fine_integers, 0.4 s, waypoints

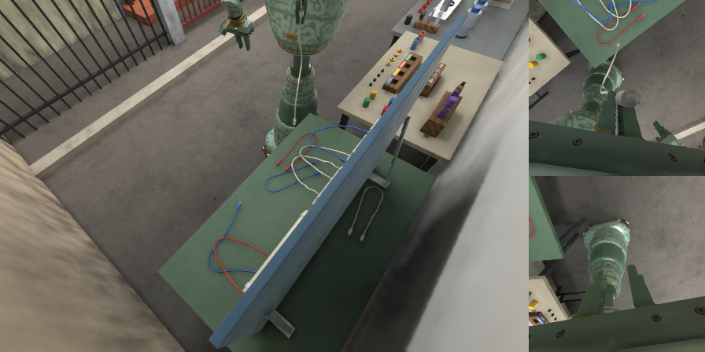R 342 -143 1196, -17 1 -99, -1 -100 -1, 30. L 401 151 1400, -2 -3 -100, 52 -85 1, 5. Base. Camera 1217 513 1859, -42 -30 -86, -50 86 -6
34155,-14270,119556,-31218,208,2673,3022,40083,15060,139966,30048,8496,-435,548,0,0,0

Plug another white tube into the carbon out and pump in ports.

34199,-14008,119576,-31240,206,2684,3022,40150,15374,139929,30020,8497,-462,0,1598,-1809,344
